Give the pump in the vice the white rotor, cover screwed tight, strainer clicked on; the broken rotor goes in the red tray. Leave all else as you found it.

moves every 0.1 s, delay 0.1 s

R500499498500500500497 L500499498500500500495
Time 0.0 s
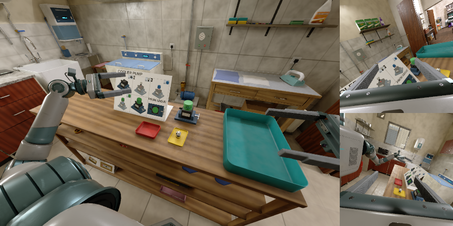C539 R575558305405507532530483594127e630623235 L448559390590507544541525412128e366608297

R496495504498504499500 L505501503503502503500
R490490514495510499496 L511506509507504508492
R484484523492516498500 L518510516511506513500
R480482527490519497497 L521513520513508516495
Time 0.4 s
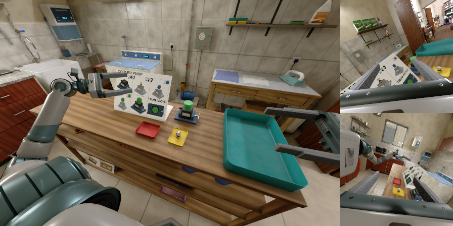C539 R571555310410511541540488591118e632620237 L451562393591512540534535413113e366605301

R479481529489521497500 L523513522513508517500
R480482530489522497496 L523513522514508517495
R480485531489522498500e510468525 L522512520514508517500
R480488533489522498496 L522511519514508517496
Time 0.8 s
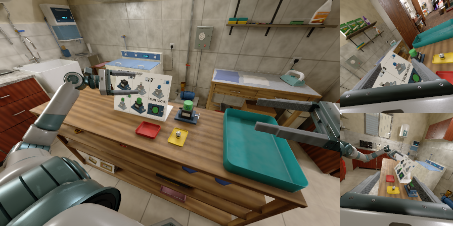C539 R564550320422521559560498580110e637610242 L459566401591523534517554417104e366596311

R480491535489522498500 L521510516514508518500
R480495536489522497497 L519508515514508518495
R480498537489522497500 L519506513514509518500
R481502538489522497497 L519505512514509517495
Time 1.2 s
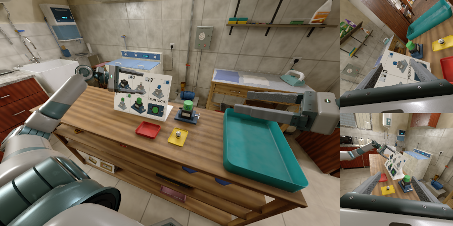C539 R559549331437530571575504566107e637599254 L465569405589535530500566425099e366583319

R482504536490520497500 L518504510513508516500
R485506533491518497500 L515503508512506514500
R486507530492517497496 L513501506511506513495
R485511533492517497500 L513500504511506513500e514493520
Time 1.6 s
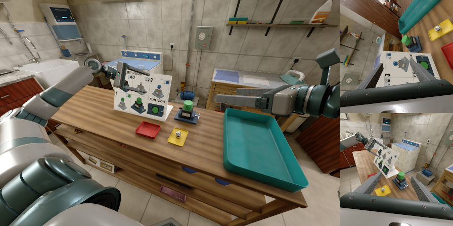C539 R553551342453540579588508548100e632590268 L471571409585545528482574435089e367570325

R483516538490519497497 L514499504512507515496e521505525
R481521544489520497500 L516498503513508516500
R481524546489521497496 L517497503514508517495
R481526546489521497500 L517495501514509517500
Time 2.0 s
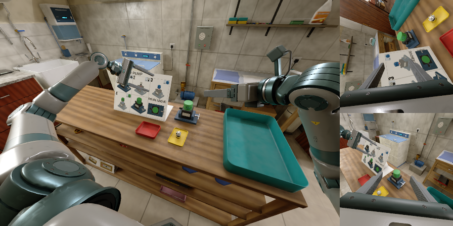C539 R547557356472551581596510527093e621584281 L475571410578555528464577448080e373571333

R482528545489521497497e466471534 L517493500515509517495
R481531546489521497500e471464530 L516492498514509517500
R482535548490520496497e470461528 L516491497514508517495
R482538549490520497500e463467528 L516489495514508517500
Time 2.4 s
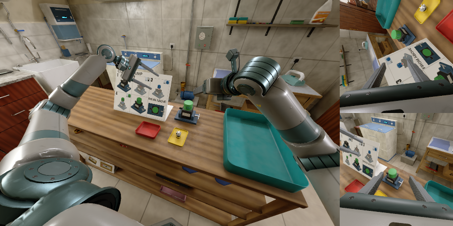C539 R541567372492562578600508503087e610574292 L480569410570565530444576465070e382572341

R482541550491519497497e459469527 L516487494514508517495
R482542550491519497500e454472526 L515486493514509517500
R483542549491519497500e449471525 L515485492514509517496
R485538544491517497500 L514485492514508516500
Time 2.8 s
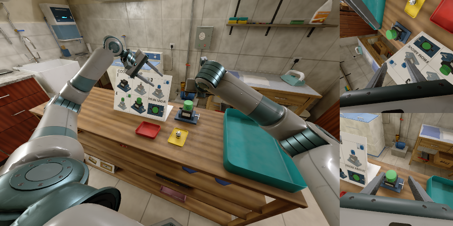C539 R535581389511570570598504481084e596564300 L485565409560572535428568483061e390569348

R487532537492514498500e449485518 L513485492513508515500
R491522525495510499500e462490512 L510488493510506512500
R495511513498505500497
R499504504500502500497
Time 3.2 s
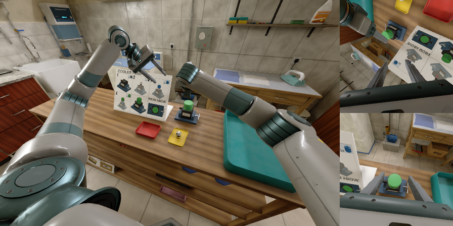C539 R532590399522575563595500468081e583560305 L489562407551576540418557496061e397566352

hold
R500499499500500500500
hold
hold
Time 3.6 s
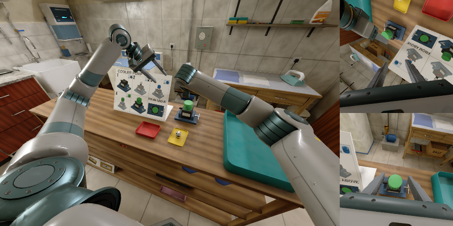C539 R532590399522575563595500468081e582559305 L489562407551576540418557497061e397566353

R500499498
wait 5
R501498498 L501498497
hold
hold
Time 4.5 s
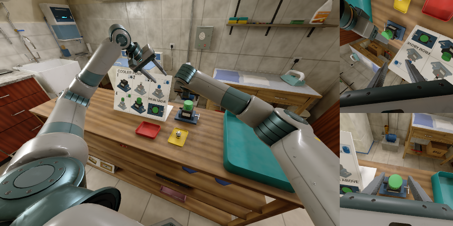C539 R532590399522575563595500468081e582559305 L489561406551576540418557496061e397566353

hold
R501509499 L501498498512517509500
R502520500 L501498498523535518500
R502530500 L500498498532548525500
R502533501 L500499498536553528500
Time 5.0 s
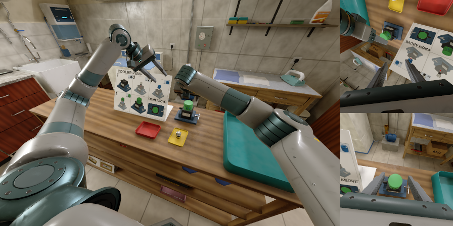C539 R532595399522575563595500468081e583562305 L489561406552576540415542531061e397566353

R502531501 L500499498537555529500
R502527501 L501499498536553528500
R502517500 L501498498526538520500
R501509499 L501498499515522511500
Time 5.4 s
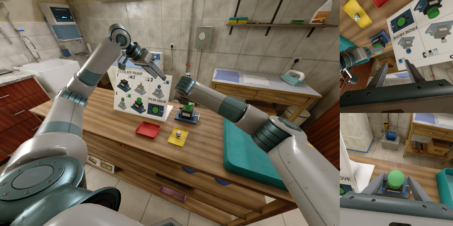C539 R533604400522575563595500468081e583568304 L489561406551576540438501579061e396564352

hold
R500500498500500500460
R500499499500500500460 L500499498
R501499499500500500467
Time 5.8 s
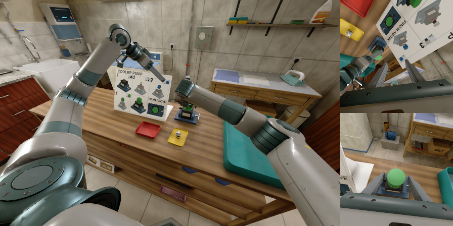C539 R532605400522575563595500468059e583568304 L489561406552576540449490585061e395564352

hold
R501499498
hold
hold
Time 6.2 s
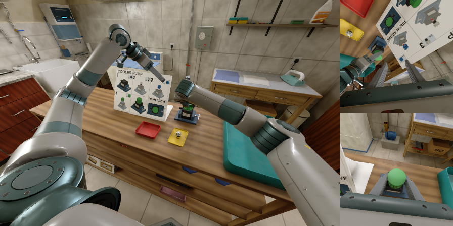C539 R533606400522575563595500467056e583568304 L489561406552576540449490585061e395564352

R500484498 L500499499511516509500
R500470498 L500499499522532518500
R501458495 L500498498531545524500
R502458490 L500498498534550526500
R504470478500502500500e509483499 L501498498535552527500
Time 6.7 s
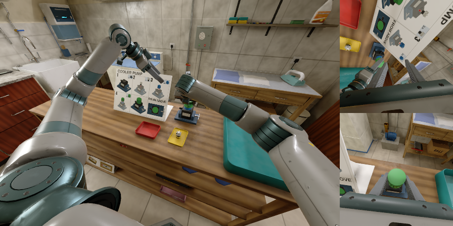C539 R533597400522575563595500468056e583562305 L489561406551576540484463592061e395563352

R507486465500503500500e520486495 L501498498536552528500
R511504452500504500500e528492492 L501498498536553528500
R515516444500505500500e534492489 L501498499536553528500
R519524441499506500500e533497488 L500499499536553527500
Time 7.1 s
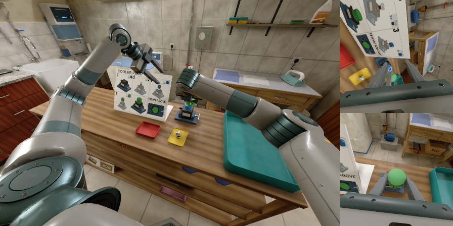C539 R535594386524574563593500464056e592559302 L489561406551576540554435554061e394562351

R521530442499507500500e533495487 L500499499536552527500
R524537446498507500500e530500487 L500499498536552527500
R524543452499506500500e526498488 L501499498535552528500
R520550465499505500500e520508490 L501498498535553528500
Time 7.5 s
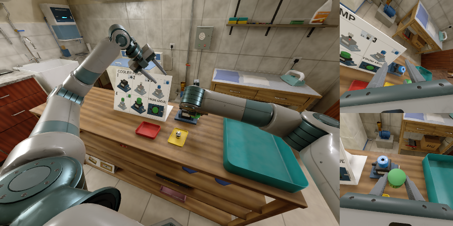C539 R542605369528574561591500458056e603558298 L489562406551576540585449487061e393561351

R513555478e511520493 L503500497533550527500
R506552488e503527496 L513506492521537523500
R502544494 L526514485507521518500
R501532497 L540522478495509517500
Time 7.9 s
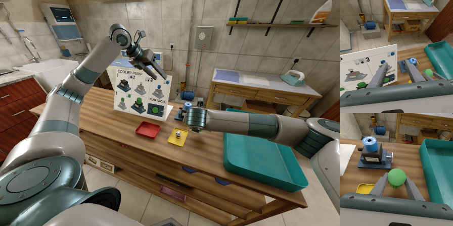C539 R545621364530575560589500455056e605565296 L492563405549579538577482439061e397561353

R501523498 L549528475489503517500
R501513498 L553533476486501519500e570491531
L554536479485500519500e567481526
L552538485485500520500e567475522
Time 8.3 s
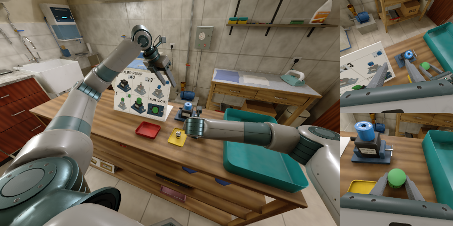C539 R545628364530575559589500455056e605568296 L508574397533591524578488439061e417558363

Re500500500 L549540490486500519500e568474517
Re501500500 L547544496486500519500e570477514
R500499499 L544544501487499518500e572480510
L537539504488499516500e567483506
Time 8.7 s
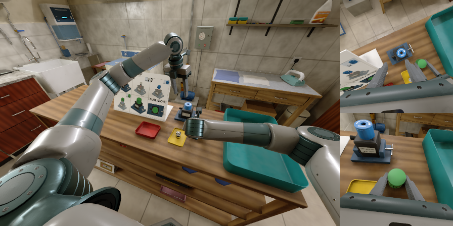C539 R545627364530575560590500455056e605568296 L522586396514598510580495440061e440550368

L529531505491500513500e556487502
L518519503495500508500e536492500
hold
hold
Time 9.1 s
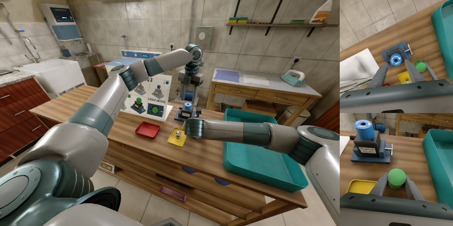C539 R545627364530575559590500455056e604568296 L531596397500600500580500440061e453546368

hold
hold
L501499499
R501499499500500500524 L500504499
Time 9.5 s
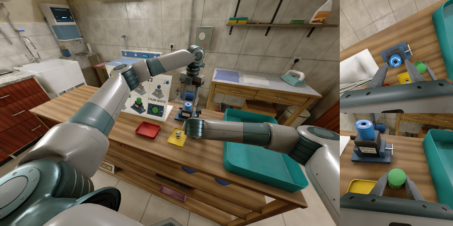C539 R545628364530575559590500455056e604568296 L531597397500600500580500440061e453546368

L500514500
L499522501
L498525501
L498522500
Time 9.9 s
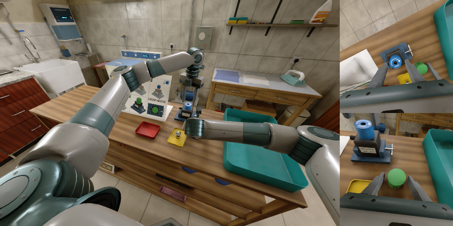C539 R545628364530575559590500455080e604568296 L531602398500600500580500440061e453550368

L499516499
L500510499
hold
hold
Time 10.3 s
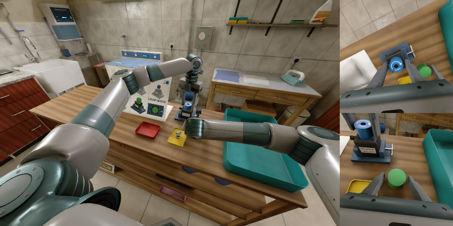C539 R545628364530575559590500455080e604568296 L531607398500600500580500440061e452552368

hold
L500498498500500500468
hold
hold
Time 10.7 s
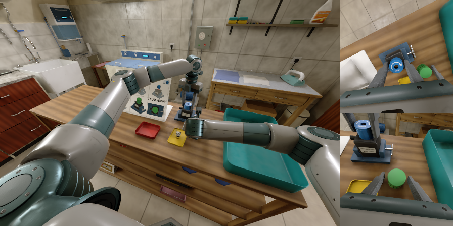C539 R545628364530575559590500455080e604568296 L531607398500600500580500440045e452552368

hold
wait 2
R500488498 L500498498500486500500
R500478498 L500498498500471500500
R500468499e501489501 L500498498500452500500e503500500
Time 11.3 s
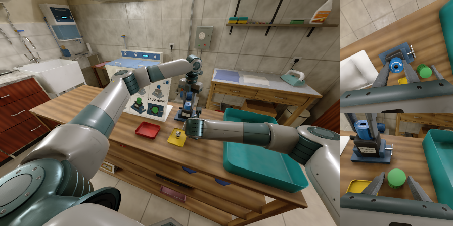C539 R545625364530575559590500455080e604567296 L531607398500600500587500450044e452552368

R500465499e503480501 L500498498500439500500
R500464499 L500498499500431500500
R500464499 L500498499500427500500
R500467498 L500498499501426500500
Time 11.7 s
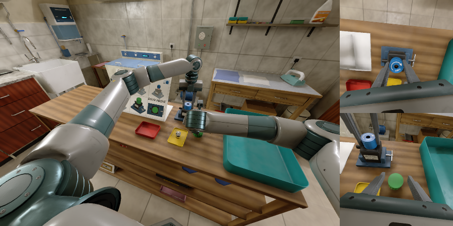C539 R545615364530575559590500456080e605560297 L531607398500600500600500509044e452552368

R500470499e501489500 L500498499501426500500e503501500
R501479499e501488500 L500498499501427500500
L500498498500427500500
L500498498500427501500e503501500
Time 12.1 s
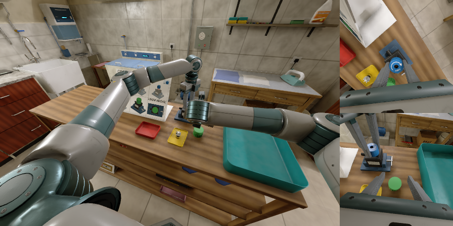C539 R545607364530575559590500456080e605556297 L531607398500600500553500585044e452553368

L500498498500426501500
L500498498500426501500
L499498498500426501500
L499498498500427501500e503501500
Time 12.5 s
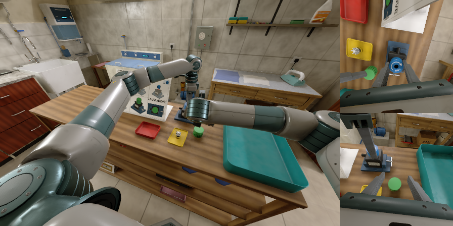C539 R545607364530575559590500455080e605555297 L531607398500600500483500599044e452554368

L499498498500427501500
L499498498500426501500
L500498498500426501500
L500498498500426501500e505500500
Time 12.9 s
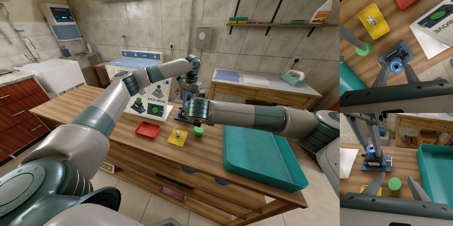C539 R545606364530575559590500455080e605555297 L531607398500600500416500555044e452554368

L500498498500427501500
L500498498500427501500
R500499498 L500498498500427501500
L500498498500426501500
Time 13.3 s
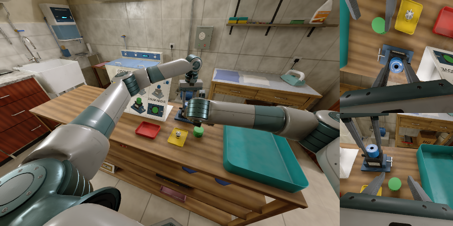C539 R545606364530575559590500455080e605555297 L531607398500600500403500476044e452555368

L500498498500427500500e503501500
L500498498500432500500
L500498498500440500500
L500498498500453500500
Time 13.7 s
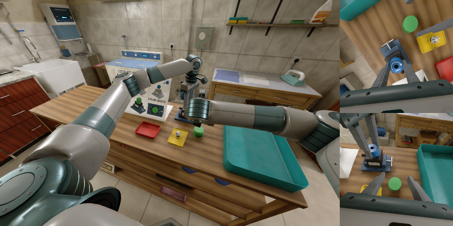C539 R545606364530575559590500455080e605555297 L531607398500600500456500410044e452555368

L500498498500466500510
L500498498500480500500
hold
hold
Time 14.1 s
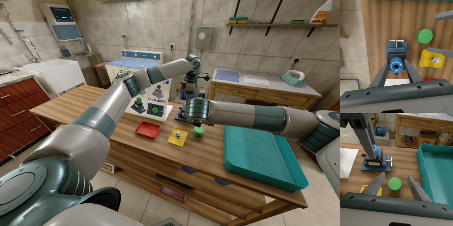C539 R545606364530575559590500455080e605555297 L531607398500600500485500401054e453556368

L501499499500503500500
L501499499500522500500
L500499498500543500500
Re501501500 L500499498500560500500e503497500
